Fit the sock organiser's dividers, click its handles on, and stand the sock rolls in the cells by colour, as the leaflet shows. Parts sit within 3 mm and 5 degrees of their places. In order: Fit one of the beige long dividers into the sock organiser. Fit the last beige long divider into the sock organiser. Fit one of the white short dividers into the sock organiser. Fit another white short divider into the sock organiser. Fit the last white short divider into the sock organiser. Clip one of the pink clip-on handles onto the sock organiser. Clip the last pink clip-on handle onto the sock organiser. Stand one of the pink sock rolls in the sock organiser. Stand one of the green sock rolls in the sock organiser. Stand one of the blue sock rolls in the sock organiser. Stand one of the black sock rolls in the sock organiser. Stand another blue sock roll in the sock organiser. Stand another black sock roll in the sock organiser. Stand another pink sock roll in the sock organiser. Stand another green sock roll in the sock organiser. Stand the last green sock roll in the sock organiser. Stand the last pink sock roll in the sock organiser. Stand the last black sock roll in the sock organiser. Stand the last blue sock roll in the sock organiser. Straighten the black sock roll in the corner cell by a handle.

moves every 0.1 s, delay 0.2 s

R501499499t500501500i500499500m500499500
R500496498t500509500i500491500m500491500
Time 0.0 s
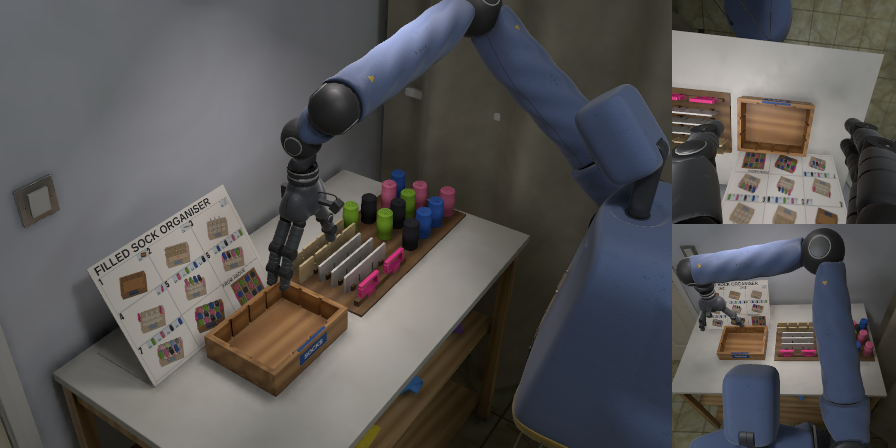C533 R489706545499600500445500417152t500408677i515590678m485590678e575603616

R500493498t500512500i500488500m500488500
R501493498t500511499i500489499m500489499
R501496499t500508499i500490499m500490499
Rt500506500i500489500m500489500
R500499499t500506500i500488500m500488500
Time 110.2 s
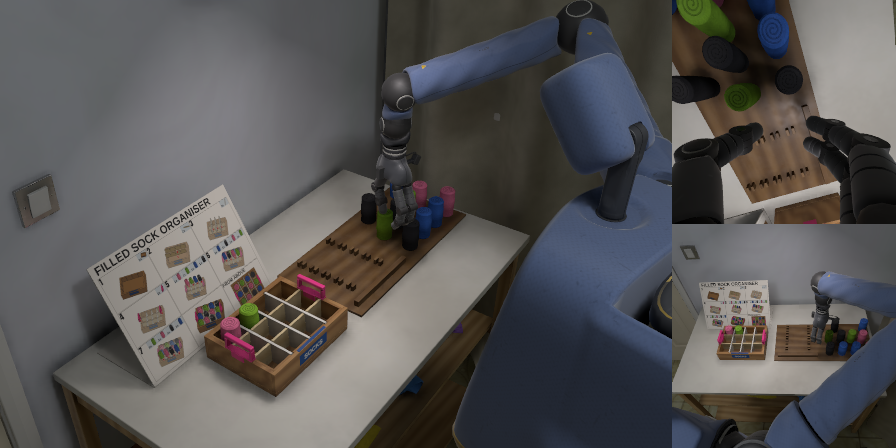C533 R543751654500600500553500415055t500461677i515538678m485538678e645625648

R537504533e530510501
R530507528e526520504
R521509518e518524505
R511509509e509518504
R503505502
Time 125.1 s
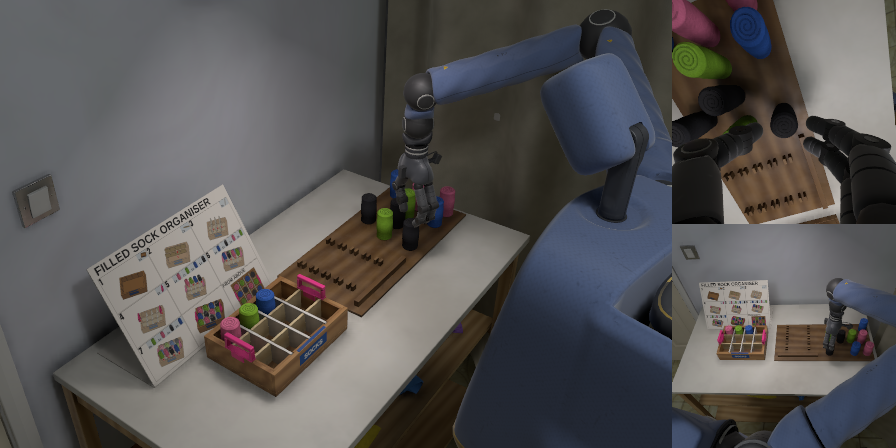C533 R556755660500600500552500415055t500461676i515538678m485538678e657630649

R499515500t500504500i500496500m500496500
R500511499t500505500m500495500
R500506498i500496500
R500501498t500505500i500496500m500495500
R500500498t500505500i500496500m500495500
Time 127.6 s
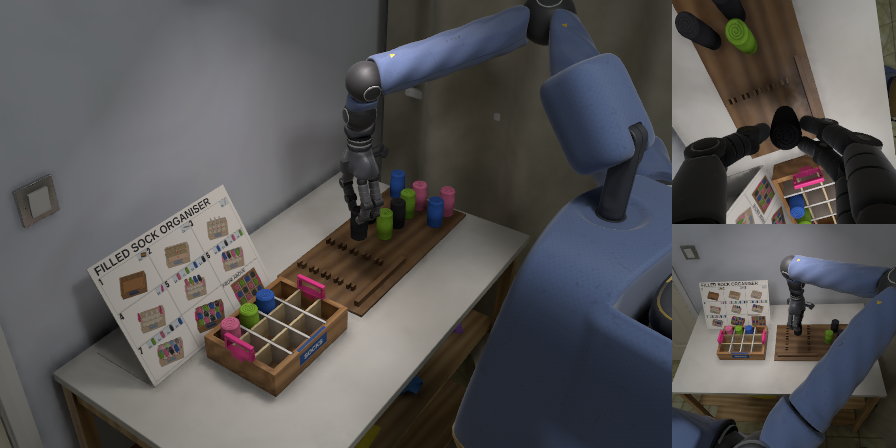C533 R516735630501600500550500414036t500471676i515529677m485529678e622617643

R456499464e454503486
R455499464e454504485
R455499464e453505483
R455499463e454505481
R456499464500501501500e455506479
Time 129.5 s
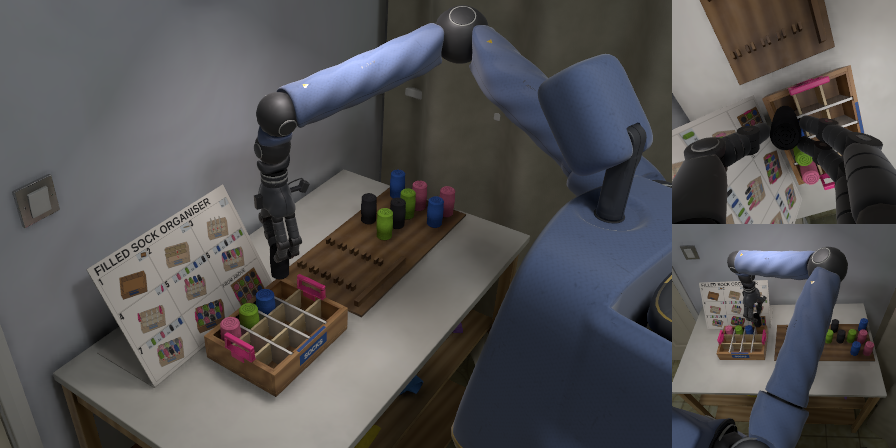C533 R471737595500600500550500413036t500471676i515529677m485528678e572620623

hold
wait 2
R500506498
R500514498501500499500
R501524498
R500529499502500500500e491517501
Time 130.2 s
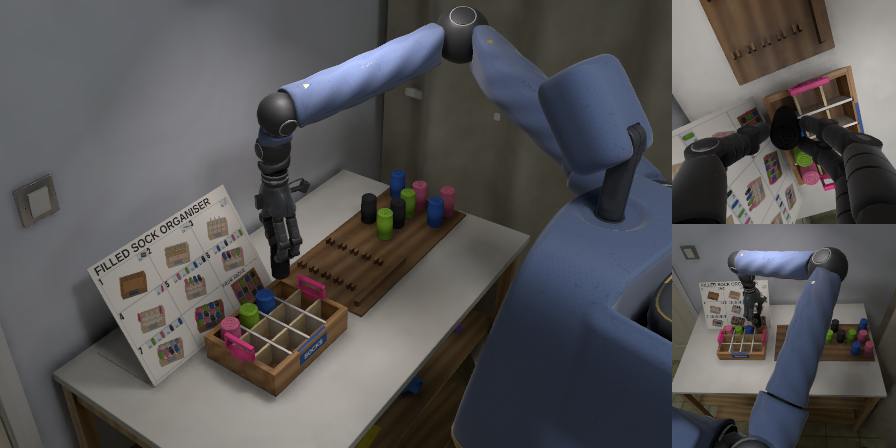C533 R471738595500600500550500413036t500471676i515529677m485528678e572621624

R501533499501500500500e492519502
R500532498
R500529498
R500524498
R500516499
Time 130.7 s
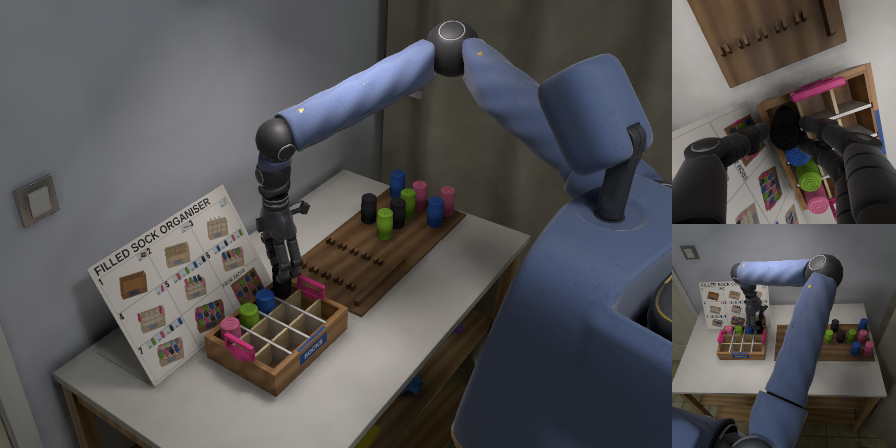C533 R471754595501600501550500413035t500471676i515529677m485528678e568629624

R500509499
R500505499
R501504498i500499500
R500502498
R500501499
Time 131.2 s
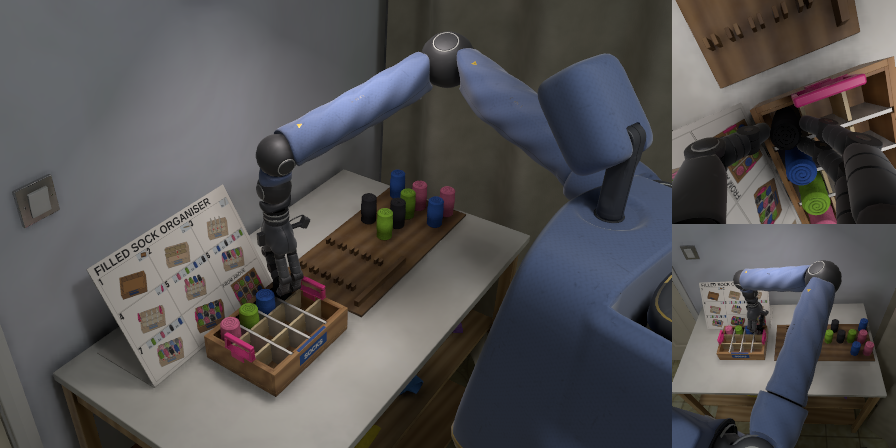C533 R471762595501600501550501413035t500471676i515529677m485528678e566635625

hold
hold
R500499499
hold
hold
hold
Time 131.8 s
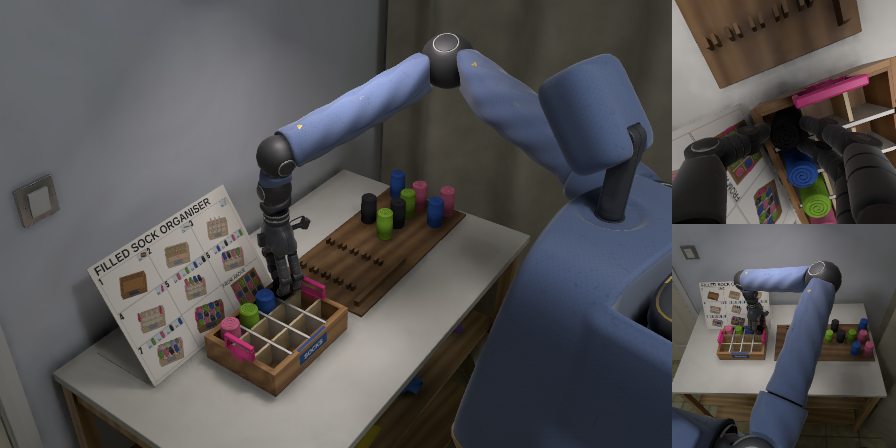C533 R471763595501600501550501413035t500471676i515529677m485528677e566635625

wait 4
Rm500498500
Rt500501500i500499500m500499500
R500501498t500499500i500501500m500500499
Rt500498500i500502500m500502500
Rt500497500i500503500m500503500
Rt500496500i500504500m500504500
Rt500492500i500507500m500507500
Ri500505500
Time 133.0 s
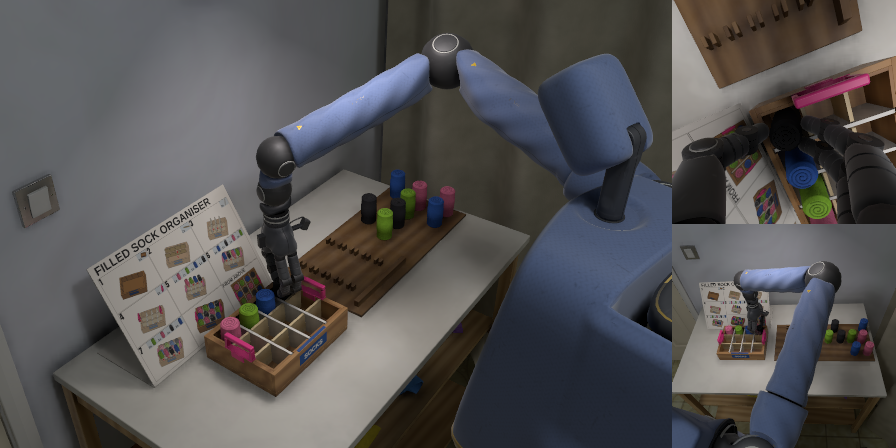C533 R471763595501600501550501413040t500468676i515532678m485530677e566635625

Ri500504500m500505500
hold
Rm500501500
Rt500499500
hold
R500497498m500500501
R500494498
R500488499
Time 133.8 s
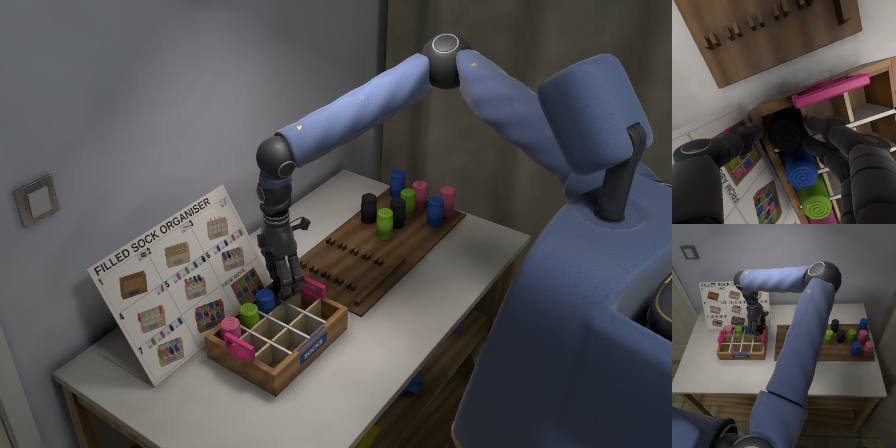C533 R471763595501600501550501413055t500461676i515538678m485538677e566635625

R500481499
R506477503
R514475511
R525479522
R534487530e535490518
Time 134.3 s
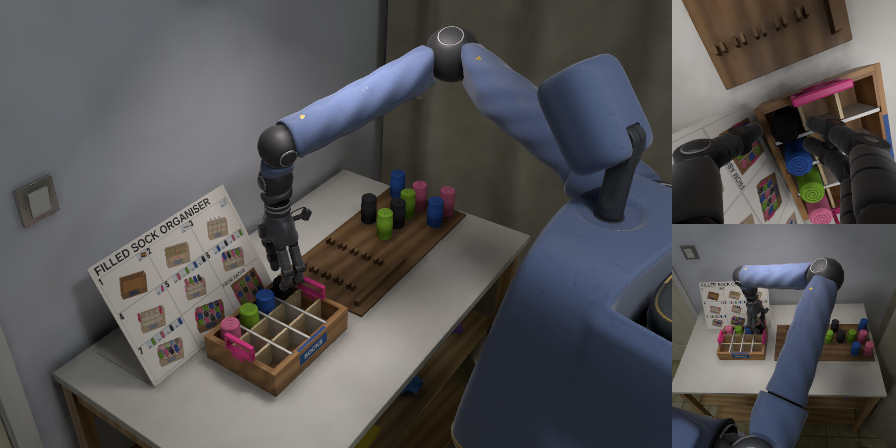C533 R473755596501600501550501413055t500460676i515538678m485538678e569631626

R540495534
R541497535
R541499535
R541499535500499500500e543499518
R541499534e541498515
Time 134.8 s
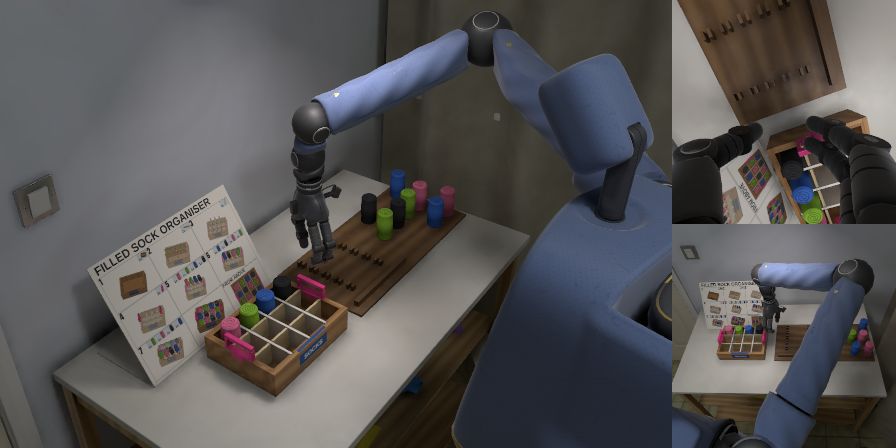C533 R492751613500600501550501413055t500460676i515538678m485538678e588626635

R540498535
R541498535
R541498536
R541499535500499499500e541502510
R540499535e539499507
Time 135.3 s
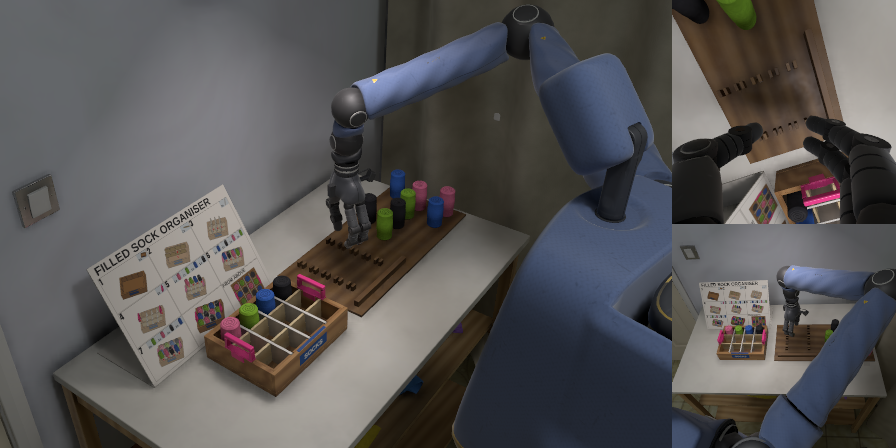C533 R513751632500600501551501414055t500460676i515538678m485538678e612626644

R540498535
R541498535500500500500
R541498535
R541498535e538503503
R541498535500499499500e535501501
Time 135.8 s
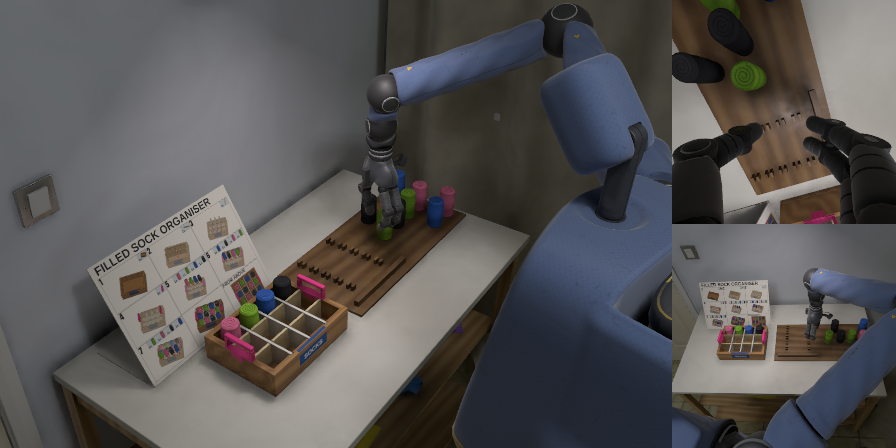C533 R535751652500600500552501414055t500460676i515538678m485538678e634626648

R540498535e534504501
R540499535e534507501
R541498535501500500500e533504499
R541499535
R540501535
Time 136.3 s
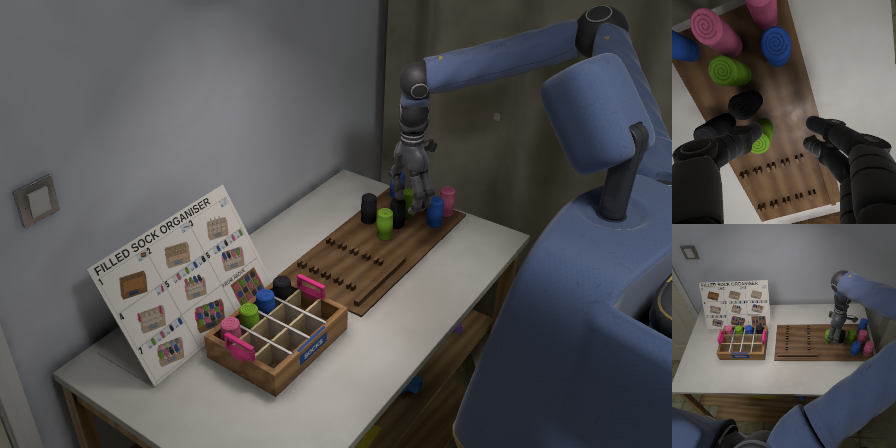C533 R556751671500600500552500415055t500460676i515538678m485538678e654628649

R535504531
R529507525
R519508516e508505500
R510507507e502504501
R503503501
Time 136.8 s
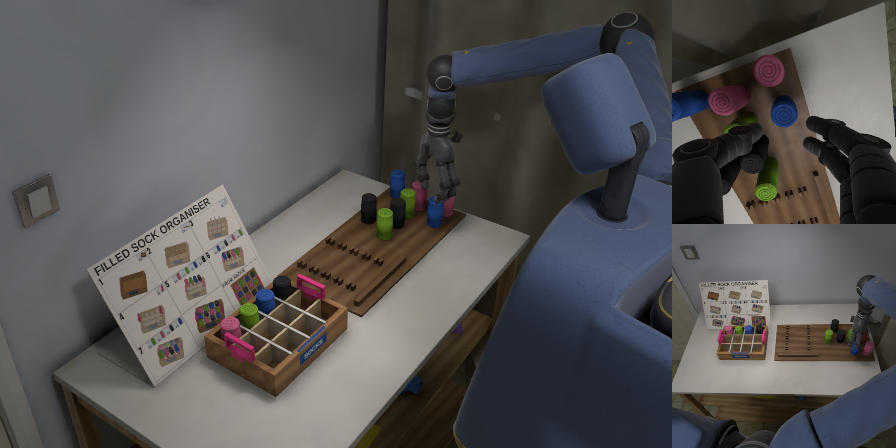C533 R575754687500600500553500415055t500460676i515538678m485538678e669631648

R501501499
R500499499500500500500
hold
hold
R500499498
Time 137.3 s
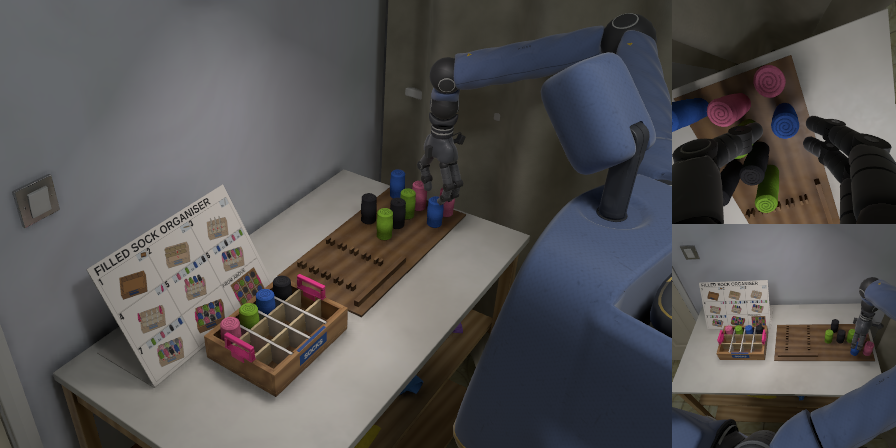C533 R576755689500600500553500415055t500460676i515538678m485538678e671632648

hold
hold
R499498498
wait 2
R500499498
R500504498
R499509499e498515504
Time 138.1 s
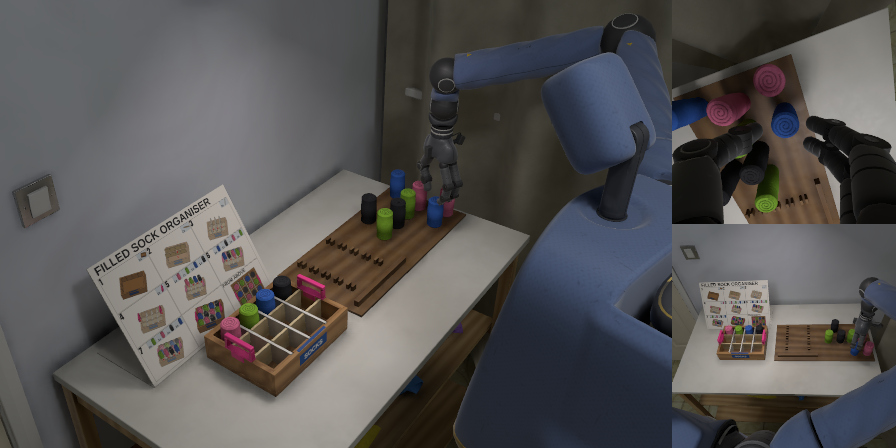C533 R576756689500600500553500415055t500460676i515538678m485538678e670632648

R499513499e500521505
R499514499t500504501i500497501m500495500e499520505
R500510499i500496501
R500504498t500505500i500495500m500495500
R500501498t500506500i500494500m500495500
